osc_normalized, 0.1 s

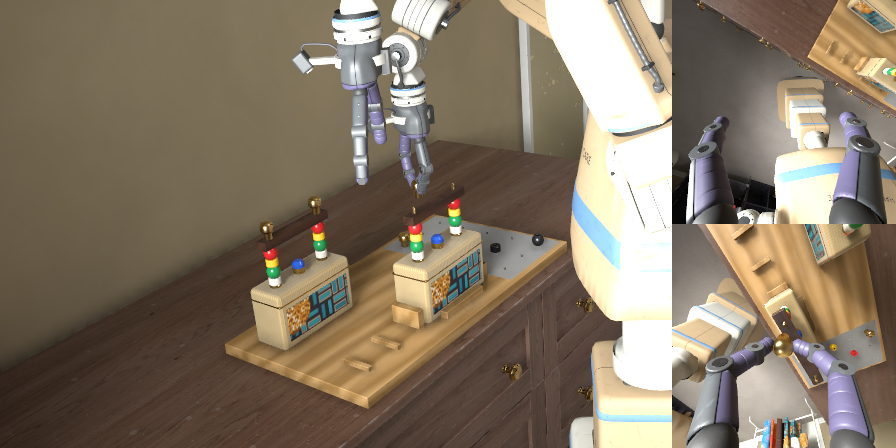R 377 -225 279, 0 0 -100, 49 -87 0, 19, tips 0 -19 145, 0 17 145. L 375 165 474, 0 0 -100, 0 -100 0, 126, tips 0 75 146, 0 -74 147. Base. Camera 158 1274 858, 22 -89 -39, -97 -19 -12

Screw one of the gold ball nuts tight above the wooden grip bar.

[0.008, 0.002, -0.013, 0.000, 0.000, 0.000, 0.93, 0.000, 0.000, 0.000, 0.000, 0.000, 0.000, 0.000, 0.000, 0.000, 0.000, 0.000, 0.000, -1.00, 0.000, 0.000, 0.000, 0.000, 0.000, 0.000, 0.000, 0.000, 0.000]
